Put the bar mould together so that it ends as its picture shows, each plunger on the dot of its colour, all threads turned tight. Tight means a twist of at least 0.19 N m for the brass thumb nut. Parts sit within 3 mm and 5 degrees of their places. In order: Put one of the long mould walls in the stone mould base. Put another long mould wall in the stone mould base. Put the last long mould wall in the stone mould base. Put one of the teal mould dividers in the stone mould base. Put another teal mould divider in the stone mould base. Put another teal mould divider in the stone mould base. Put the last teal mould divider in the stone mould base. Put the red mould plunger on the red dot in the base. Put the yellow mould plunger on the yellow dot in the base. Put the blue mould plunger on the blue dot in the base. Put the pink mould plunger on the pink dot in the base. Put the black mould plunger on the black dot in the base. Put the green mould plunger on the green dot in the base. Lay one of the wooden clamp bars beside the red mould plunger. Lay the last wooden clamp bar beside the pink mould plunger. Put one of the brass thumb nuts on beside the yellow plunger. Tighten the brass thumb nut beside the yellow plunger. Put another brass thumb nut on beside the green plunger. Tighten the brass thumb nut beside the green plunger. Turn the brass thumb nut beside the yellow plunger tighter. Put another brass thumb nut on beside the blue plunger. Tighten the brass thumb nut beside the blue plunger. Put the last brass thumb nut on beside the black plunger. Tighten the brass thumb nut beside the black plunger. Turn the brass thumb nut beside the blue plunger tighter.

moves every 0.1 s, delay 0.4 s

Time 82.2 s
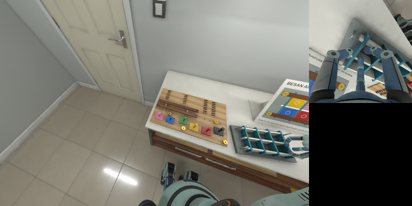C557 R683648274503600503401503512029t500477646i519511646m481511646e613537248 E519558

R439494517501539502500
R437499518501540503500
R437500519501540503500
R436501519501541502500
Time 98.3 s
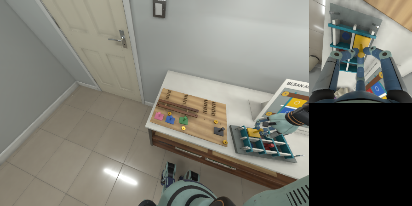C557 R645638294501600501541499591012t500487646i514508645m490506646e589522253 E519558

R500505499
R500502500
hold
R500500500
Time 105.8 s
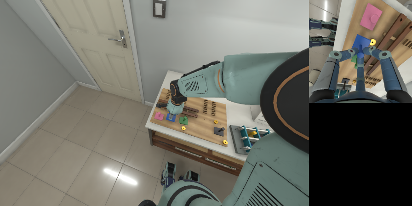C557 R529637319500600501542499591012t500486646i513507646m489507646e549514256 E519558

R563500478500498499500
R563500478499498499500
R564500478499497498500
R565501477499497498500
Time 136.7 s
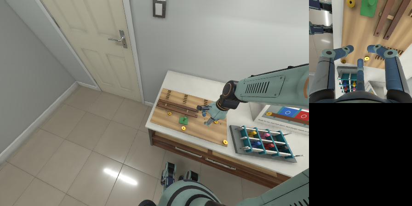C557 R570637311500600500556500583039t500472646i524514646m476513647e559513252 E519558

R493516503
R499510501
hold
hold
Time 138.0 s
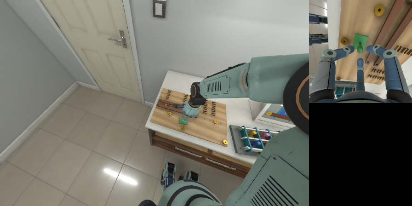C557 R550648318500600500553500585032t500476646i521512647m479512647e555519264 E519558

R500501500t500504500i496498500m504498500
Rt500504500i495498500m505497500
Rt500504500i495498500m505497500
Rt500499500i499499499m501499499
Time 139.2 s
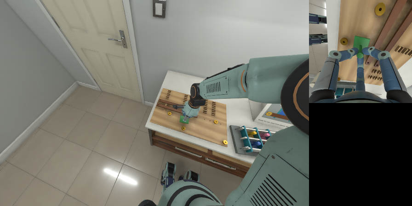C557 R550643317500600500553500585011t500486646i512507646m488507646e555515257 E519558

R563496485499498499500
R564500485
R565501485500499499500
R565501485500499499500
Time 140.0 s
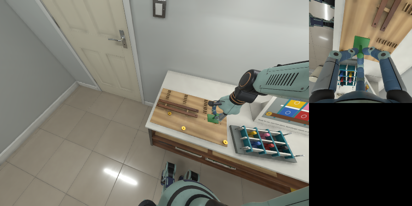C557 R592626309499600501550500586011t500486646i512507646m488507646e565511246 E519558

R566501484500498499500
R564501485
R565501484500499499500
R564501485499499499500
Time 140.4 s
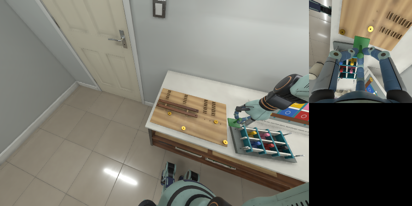C557 R619626303499600501548500588011t500486646i512507646m488507646e575514249 E519558

R565502485499498499500
R564503485
R562506485500499498500
R549517488
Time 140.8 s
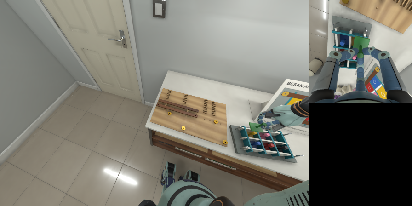C557 R647626297499600501546500589011t500486646i512507646m488507646e589521252 E519558

R532526492500499499500
R515525497
R505520499
R500510500
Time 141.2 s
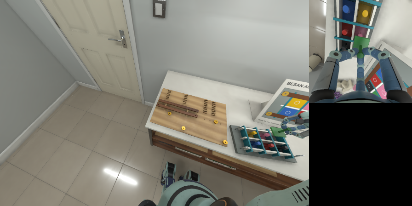C557 R673628291499600501544500590011t500486646i512507646m488507646e605533253 E519558

Rt500521487m526484481
R500500500
hold
hold
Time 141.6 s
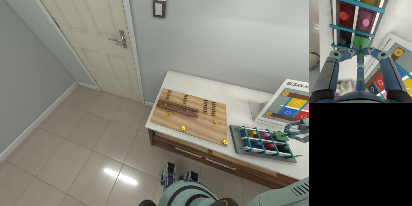C557 R679637290499600501544500590011t500486646i512507646m488507646e610537254 E519558

R500501500500500501500
R500502500499501502500
R501503500498501503500
R501503501498500503500
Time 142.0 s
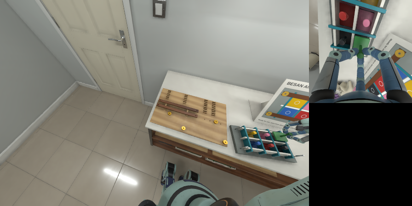C557 R679637290500600501544500590011t500486645i512507646m488507646e610537254 E519558

R501503501
R500504500
R500505500
R500507500
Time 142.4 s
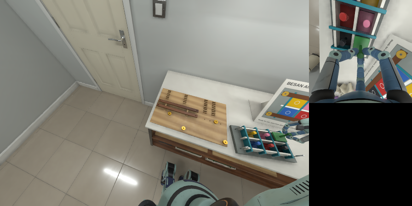C557 R679638290496600498544503590011t500486645i512507646m488507646e612540255 E519558

hold
hold
hold
hold
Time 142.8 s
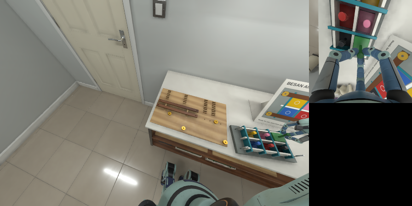C557 R679641290496600498544504590011t500486645i512507646m488507646e612541255 E519558

R500508500
R500515500
R500517500
R499516500
R499512500
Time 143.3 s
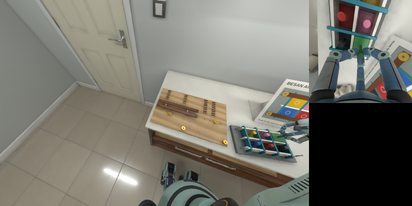C557 R679641290496600498544503590011t500486645i512507646m488507646e613541255 E519558

R500507500
hold
hold
hold
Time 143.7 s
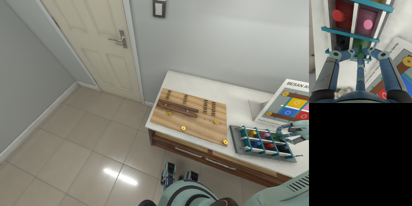C557 R679648290495600498544504590011t500486645i512507646m488507646e614544256 E519558

Rt500511494i486492492m514492492
Rt500499500i499500500m501500500
Rt500498500i502501500m498501500
Rt500497500i503502500m497502500
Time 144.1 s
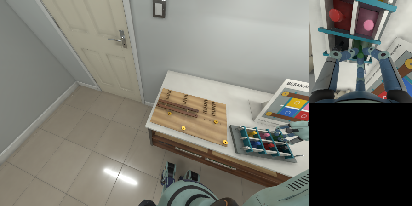C557 R679649290496600498544503590011t500486645i512507646m488507646e615544256 E519558

Rt500490500i509506500m490505500
Rt500488500i511507500m489506500
Rt500492500i508505500m492505500
hold
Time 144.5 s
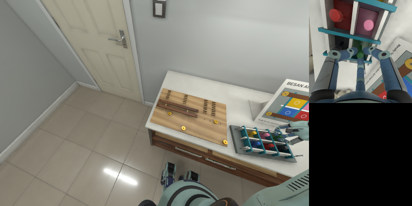C557 R679649290496600498544503590017t500483646i514508646m486508646e615544256 E519558

Rt500500501
Rt500500501
hold
R500498500
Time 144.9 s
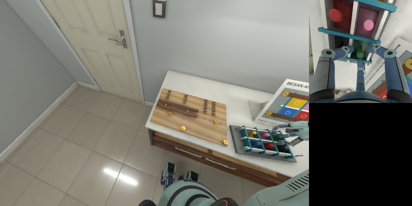C557 R679649290496600498544503590040t500472646i524514646m476514646e615544256 E519558

R498490501
R495477502
R481470507
R462473514500499500500
R446481520500498500500
R439492523500498500500
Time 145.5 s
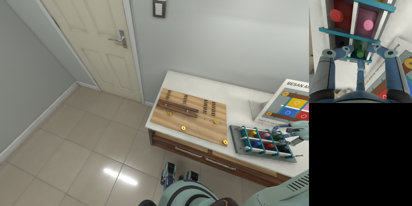C557 R679647290496600498544503590040t500472647i524514646m476514646e613542256 E519558

R437498523
R436500524501498500500
R437500523
R437500523500498500500
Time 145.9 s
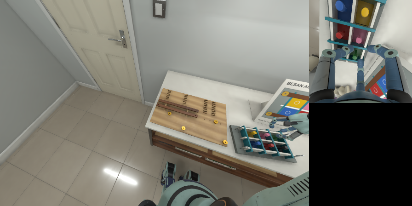C557 R661637296497600498543503590040t500472647i524514646m476514646e598530256 E519558

R437500523
R437500524501499501500
R437500524501498501500
R436500524501498500500
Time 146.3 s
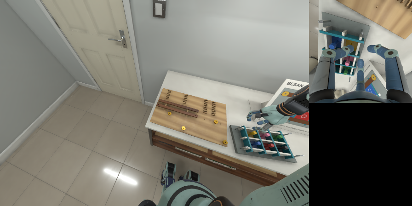C557 R633637306498600499541502591040t500472647i524514646m476514646e583522257 E519558

R436500523500498500500
R435500524
R436500524501498501500
R436500524501498501500
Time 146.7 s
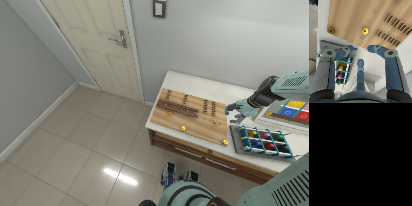C557 R606637315499600499538501592040t500472647i524514646m476514646e572518258 E519558

R436500524501498501500
R437501524
R437505524501498500500
R440512522
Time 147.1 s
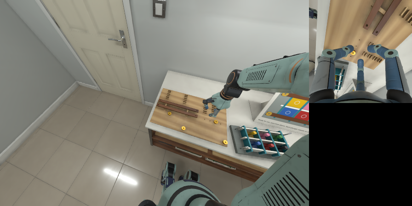C557 R578636325500600499536501593040t500472647i524514646m476514646e562518261 E519558

R452523518
R472535511500499501500
R488537505
R497530502
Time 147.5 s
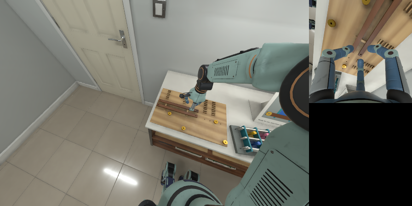C557 R551638334501600500533500594040t500472647i524514646m476514646e553522268 E519558

R500517500
R501506500
R501501500
hold
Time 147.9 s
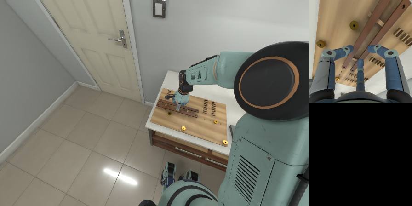C557 R540651338500600499532500595040t500472647i524514646m476514646e549529277 E519558

hold
hold
R500508499
R500515499
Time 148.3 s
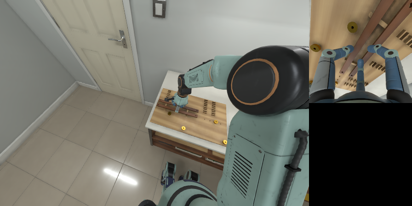C557 R540654338500600500532500595040t500472647i524514646m476514646e550530278 E519558

R500517499
R500513500
R500508500
R500503500
hold
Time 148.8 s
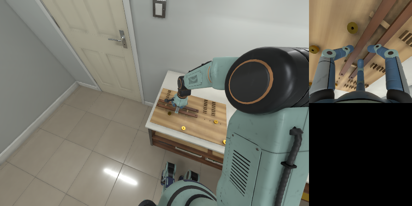C557 R540658338500600500532500595040t500472647i524514646m476514646e549532280 E519558

hold
Rt500505500i497498501m503498501
hold
Rt500506500i496497500m504498500
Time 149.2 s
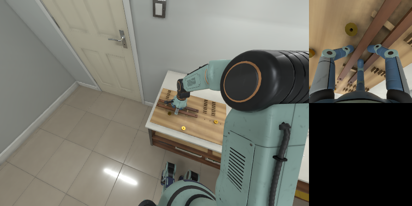C557 R540661338500600500532500595040t500472647i524514646m476514646e549534281 E519558

Rt500506500i495497500m505497500
Rt500506500i495497500m505497500
Rt500500499i500499500m505497500
Rm505496499
Rm506495499
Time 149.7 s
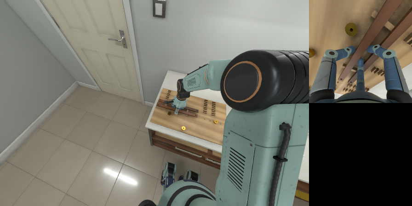C557 R540661338500600500532500595031t500478647i521512647m479513647e549534281 E519558

Rt500502499i498498499m501498499
Rt500507498i493496497m504496497
hold
hold
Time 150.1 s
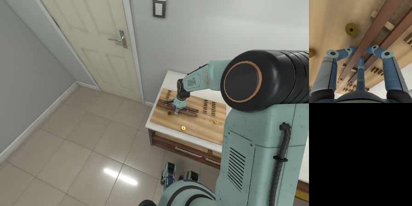C557 R540661338500600500532500595028t500477647i520512647m484511647e549534281 E519558

Ri498497499m503496498
Ri499496500
R500492500i500496500m502495499
R500479500
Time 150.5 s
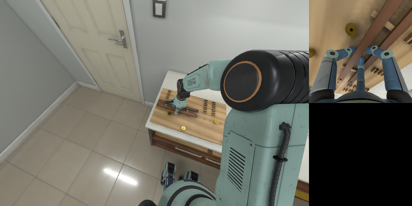C557 R540661338500600500532500595023t500478647i516510646m486510646e549534281 E519558

R503463498i496497498m504496498
R508449496500499500500
R520451488
R538468478500498500500
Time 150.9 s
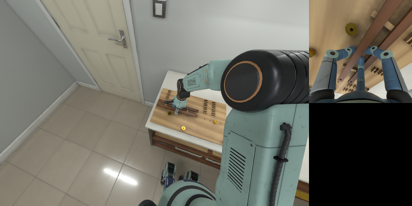C557 R540659338500600500532500595023t500478647i516510646m486510646e549531279 E519558

R550485472499498500500
R556494469499498500500
R557499468499498499500
R557500467500497499500
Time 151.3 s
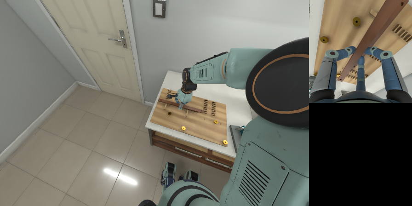C557 R546640335500600501531499595022t500478647i515510646m487510646e554520266 E519558

R557501467
R556501468499498499500
R557501467499497499500
R557500468499497499500
